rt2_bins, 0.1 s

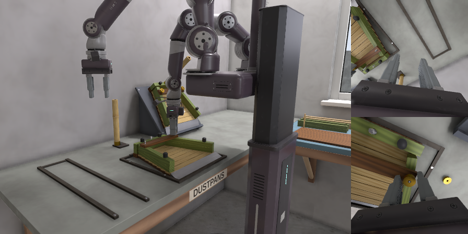R 282 86 90, 0 -1 -100, 53 -85 1, 35. L 332 434 289, 1 -1 -100, 71 70 0, 43. Base. Camera -456 922 388, 64 -74 -20, -75 -66 0

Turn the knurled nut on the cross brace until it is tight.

0 128 128 128 128 128 128 161 128 128 128 128 128 128 138 128 128 128
